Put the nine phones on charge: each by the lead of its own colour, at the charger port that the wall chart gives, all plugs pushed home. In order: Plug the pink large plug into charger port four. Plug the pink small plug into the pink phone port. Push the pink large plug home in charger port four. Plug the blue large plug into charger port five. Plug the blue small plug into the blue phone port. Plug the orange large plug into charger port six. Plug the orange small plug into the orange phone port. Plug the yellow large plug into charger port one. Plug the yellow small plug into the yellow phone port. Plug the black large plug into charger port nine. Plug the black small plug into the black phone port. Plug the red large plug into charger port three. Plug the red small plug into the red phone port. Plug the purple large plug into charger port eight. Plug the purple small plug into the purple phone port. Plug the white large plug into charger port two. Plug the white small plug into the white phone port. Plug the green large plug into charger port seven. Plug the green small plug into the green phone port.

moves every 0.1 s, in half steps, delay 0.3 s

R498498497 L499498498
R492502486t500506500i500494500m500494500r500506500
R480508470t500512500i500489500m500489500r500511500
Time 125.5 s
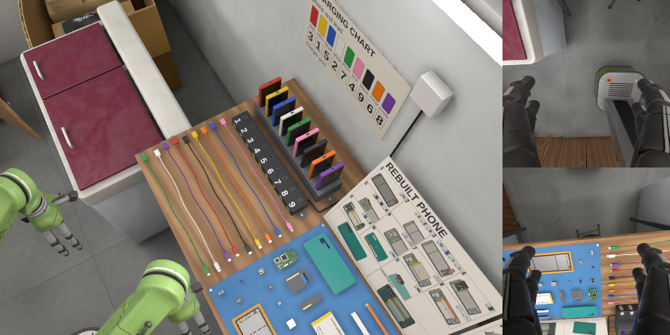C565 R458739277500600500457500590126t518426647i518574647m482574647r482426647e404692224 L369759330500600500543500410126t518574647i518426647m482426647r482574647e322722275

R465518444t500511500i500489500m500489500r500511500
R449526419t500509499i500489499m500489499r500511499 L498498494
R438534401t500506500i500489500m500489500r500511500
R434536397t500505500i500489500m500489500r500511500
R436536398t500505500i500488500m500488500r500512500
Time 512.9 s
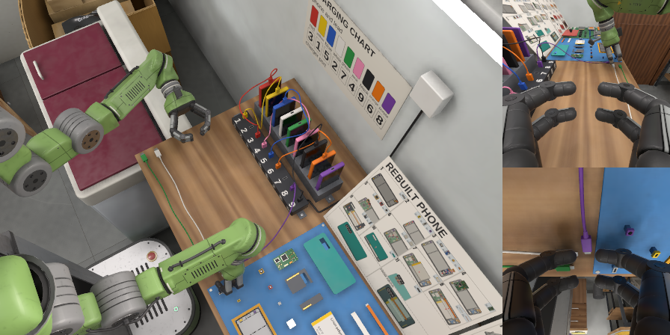C565 R471790301468593480552500415020t518482631i518518631m482518631r482482631e423724278 L456758395549528417414500449024t518520631i518480631m482480630r482519630e380730385

R496506501
hold
hold
Ri500500501
hold
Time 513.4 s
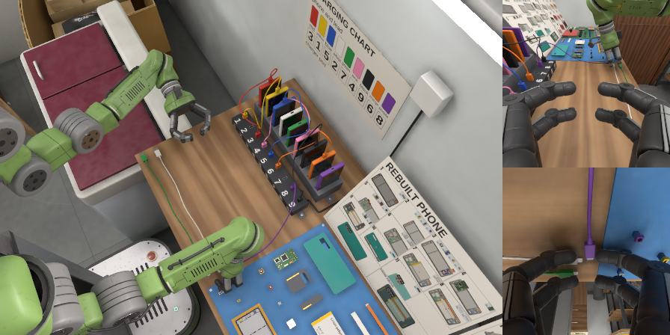C565 R471791302468593480552500415020t518482631i518518630m482518631r482482631e423725278 L456758395549528417414500449024t518520631i518480631m482480630r482519630e380730385

Li500499500
Lt500506506i500494506m500494506r500507506
Ri500500502 Lt500520514i500477515m500477515r500523515
Lt500540516i500458516m500458517r500542517
Lt500544510i500454510m500453510r500546510
Lt500532502i500467502
Ri500500502 Lt500517498i500484498m500484498r500516498
hold
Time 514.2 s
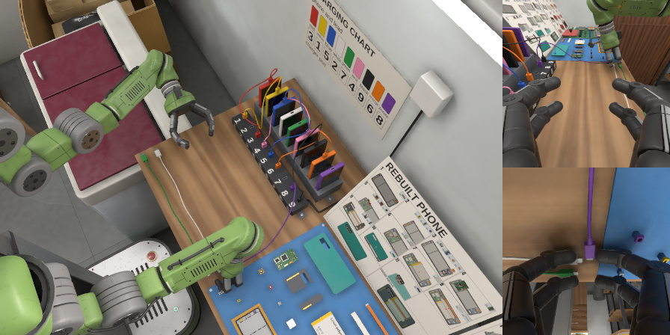C565 R471791302469593480552500415020t518482631i518518630m482518631r482482631e423725278 L456758395549528417414500449099t519557648i518442649m482442649r482558649e380730385

hold
Rt500503500i500498502m500497500r500503500 L504496489506504498500t500495500i500502500m500502500r500498500
Rt500505500i500495501m500495500r500505500 L510492483512508493500t500488500i500508500m500508500r500492500
Rt500505500m500495500r500505500 L514488479517508492500t500487500i500511500m500511500r500489500
Rt500504500i500495500m500495500r500505500 L519488478520508490500t500490499i500511499m500510499r500489499
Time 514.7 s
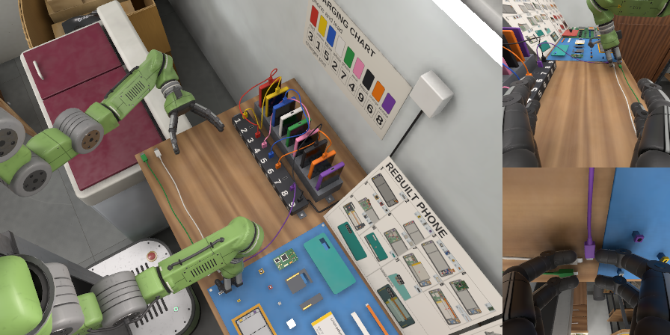C565 R471791302469593480552500415019t518482631i518518630m482518631r482482631e423725278 L456757395548529417413501450126t519573647i518427647m482427647r482573647e381730385

Rt500503500i500495500m500495500r500505500 L520486477525510486500t500494500i500510499m500510499r500490499
Rt500498500i500500501m500495500r500505500 L522482476531510484500t500495500i500511500m500510500r500489500
Ri500501500m500495500r500505500 L522478476534508485500t500496500i500512500m500512500r500488500
Rm500495500r500505500 L523478478532508483500t500495500i500512500m500512500r500488500
Rt500501500i500499500m500499500r500501500 L523478478534508482500t500494500i500512500m500511500r500488500
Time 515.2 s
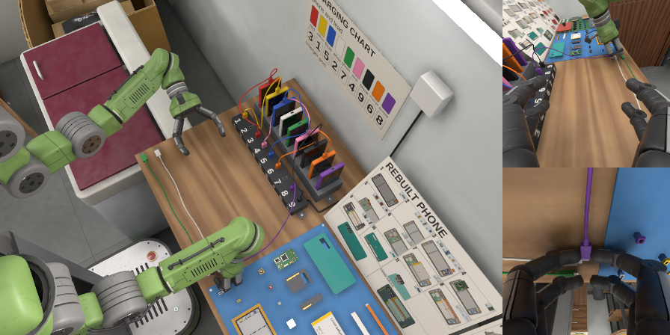C565 R471791302468593480552500415009t518487631i518512631m482510631r482490631e423725278 L461755389545541421411521460098t519557647i518444646m482443647r482556646e382730381

Rt500504498i500495498m500497497r500503497 L523480478534508482500t500492500i500512500m500512500r500488500
R499492498t500507497i500491496m500493495r500507495 L523480478534508482500t500492500i500512500m500512500r500488500
R499482498t500507496i500490495m500491494r500509494 L524480479535508483500t500491500i500512500m500512500r500488500
R500466500t500504498i500494497m500495497r500505497 L523480480535506483500t500491500i500512500m500512500r500488500
R504458505504496499500t500502499i500496499m500498499r500502499 L520480480534506482500t500491500i500512500m500512500r500488500
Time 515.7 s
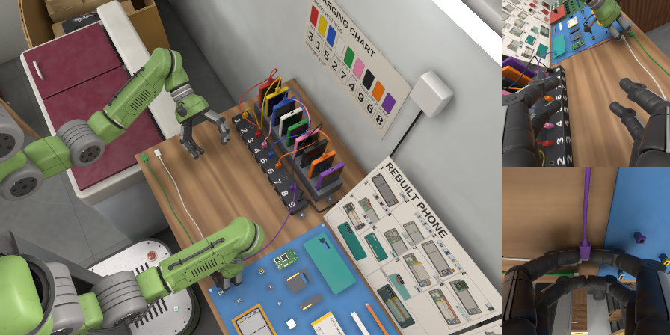C565 R471791302468593480552500415008t518487630i518511630m482507629r482494630e423725278 L468750384547557433414545477070t519547647i518461647m482461647r482538647e382732376

R515456524510486497500 L518480481534506482500t500488500i500512500m500512500r500488500
R527460540518476494500 L518480481535508483500t500488500i500505500m500506500r500495500
R541466554525468494500 L518480481535508483500t500488500i500505500m500506500r500495500
R550468563530462493500 L516482481535508483500t500491500i500501500m500501500r500499500
R553468567532460493500i500495497m500497499r500503499 L513482480535508483500t500498499i500508498m500508498r500492498
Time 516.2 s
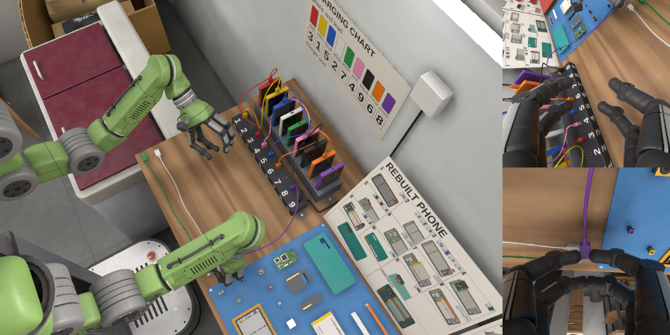C565 R474781307472595485560505420008t518487630i518511631m482506629r482494630e425721279 L474745380553569450421561501038t519531647i518478647m482477647r482522647e383734371

R552470569532460493500t500503498i500494496m500496498r500504498 L513480480534508482500t500498500i500501500m500501500r500499500
R551470567533460490500t500504498i500493495m500495497r500505497 L513480480534508482500i500501500m500502500r500499500
R551468567534460489500i500492496m500494497r500506497 L510482480535508483500t500494499i500504499m500505499r500496499
R551468567534460489500t500505497m500493496r500507496 L510480480535510483500t500499500i500499500m500499500r500502500
R551470567533460490500t500506497i500491496 L513482480535510483500t500499500i500501500m500501500r500499500
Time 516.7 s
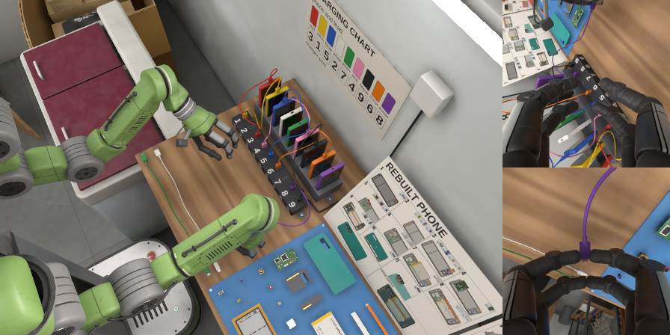C565 R489773326480598503585519451007t518487630i518511630m482506629r482494630e435722285 L479740375561573469433569528026t519523646i518481646m482481646r482518646e382737366

R548470564533460490500i500491495m500493496r500507496 L514482479535508483500t500499501i500497501m500496501r500503501
R539470558534460492500t500507497i500490495m500492496r500508496 L513484480535508483500
R522470549533460490500i500490494 L514484482534508485500t500499500
R510470543534460489500 L514486482531508484500m500499500
R502470539536460491500t500505497i500491494m500493496r500507496 L517492482528508487500r500501500
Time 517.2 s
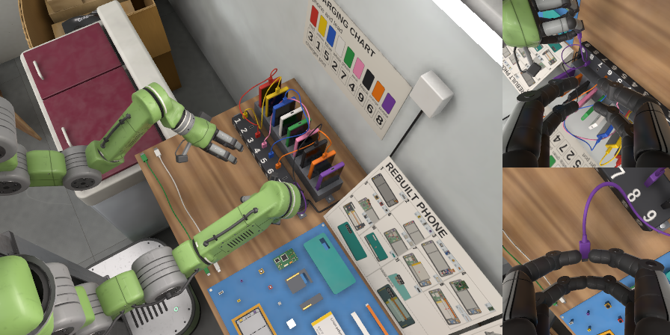C565 R502765344482595525597521492007t518488630i518510631m482506629r482494629e447721291 L483736371570570488446564555023t519520647i518481646m482481647r482519646e381740362

R501470537534460492500i500492495m500494497r500506497 L519496486524506489500
R502470539533460490500t500504498i500493496m500495498 L518500491517504492500
R502474536531462491500t500503498i500494496m500496498r500504498 L516504495511504494500
R500478530524470495500i500494497 L513510498505502496500
R499484518515480496500t500504498i500493496m500495497r500505497 L510508497
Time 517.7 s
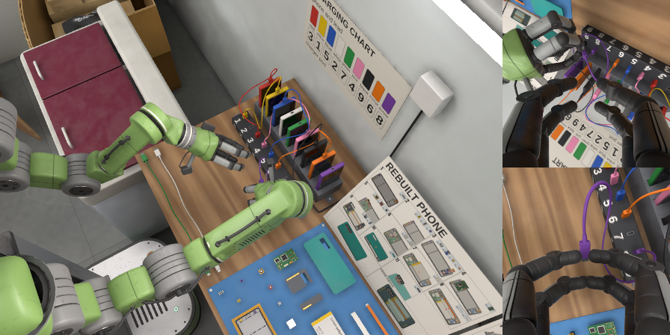C565 R503757355476586545594508533007t518488631i518511631m482506630r482494630e451721292 L488734367577564499456554572023t519520646i518481647m482480647r482520647e381743359

R497490510509490498500t500503499i500495497m500497498r500503498 L504504499502500499500
R497496502504498499500 L499500498
hold
hold
hold
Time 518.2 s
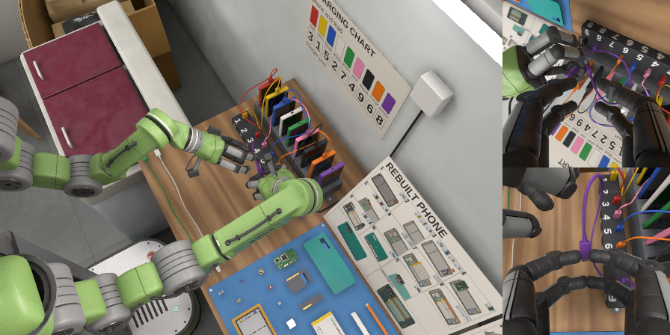C565 R504754360471581552587500549007t518488631i518510631m482506630r482494630e455720294 L491736367578562500458552574023t519520646i518481647m482480647r482520647e382744359

hold
L498498501
L500498503
hold
L497500500
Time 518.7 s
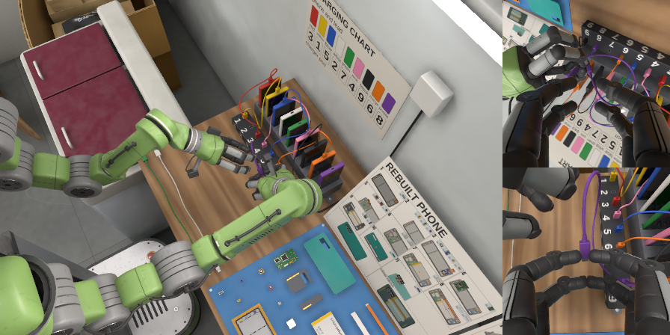C565 R504754360471580552587500549007t518488631i518510631m482506630r482494630e454720293 L491736367578562500458552574023t519520646i518481647m482480647r482520647e382744359

hold
hold
L501506504488496497500
L506516508475492496500
L516528508472492496500
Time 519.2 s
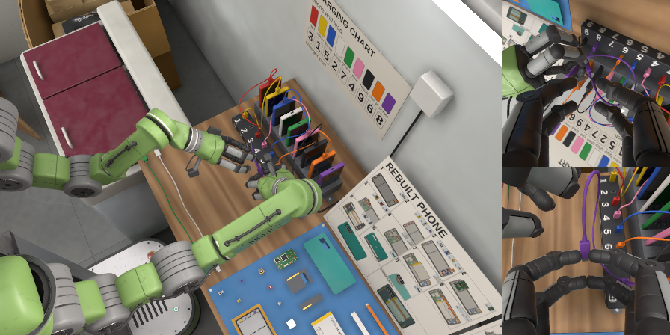C565 R503754360471581552587500549007t518488631i518510631m482506630r482494630e454720293 L491736367578562500458552574023t519520646i518481647m482480647r482520647e382744359

Re505510504 L528532507475492496500e501502504
L531530501483496498500
L528524497
L520516497
L513512498
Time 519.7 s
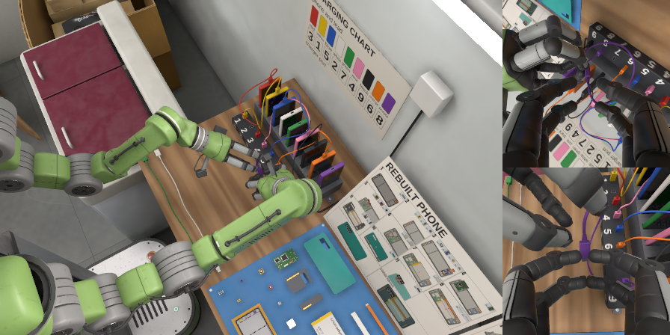C565 R504754360471581552587500549007t518488631i518510631m482506630r482494630e455722294 L497743369580560492455568559023t519520646i518481647m482480647r482520647e382745360

Ri499494497m500496498r500504498 L506506498
L502500499
Ri499495497
Ri499495497
Ri499495497
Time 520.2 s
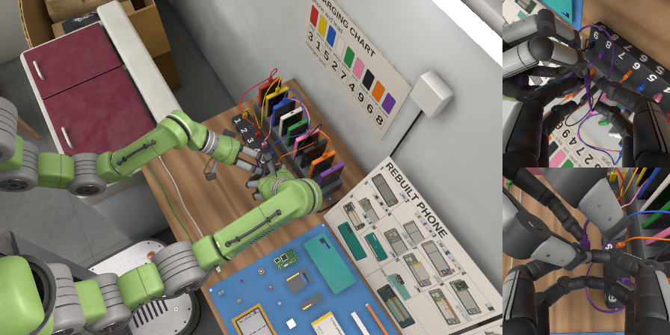C565 R503754360471580552587500549007t518488631i518510631m482506630r482494630e455722294 L501746368580559492456568559023t519520646i518481647m482480647r482520646e384745360

L497498500500498500500
hold
hold
hold
L497502502487498500500t500495500i500505500m500505500r500495500
